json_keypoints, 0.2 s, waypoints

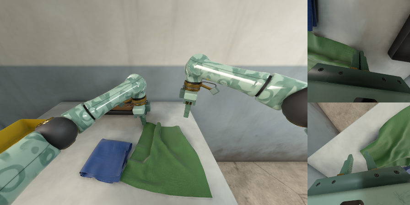R 620 -157 944, -3 2 -100, -94 34 4, 35. L 628 50 875, 0 -11 -99, 100 -7 1, 2. Base. Head 0 32. Camera 227 0 1242, 85 0 -52, 0 -100 0
{"right": {"points": [624.1, -159.8, 1064.2, 646.0, -166.7, 943.2, 594.0, -148.0, 945.4]}, "left": {"points": [628.1, 63.4, 994.0, 638.6, 49.2, 874.8, 616.8, 50.9, 874.6]}, "base": [0.0, 0.0, 0.000], "head": [0.000, 0.551]}

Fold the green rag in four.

{"right": {"points": [622.6, -152.4, 1061.5, 643.6, -161.5, 940.4, 593.9, -137.4, 942.7]}, "left": {"points": [630.0, 71.6, 994.9, 641.6, 55.2, 876.0, 617.2, 57.2, 875.8]}, "base": [0.0, -0.1, 0.000], "head": [-0.002, 0.551]}
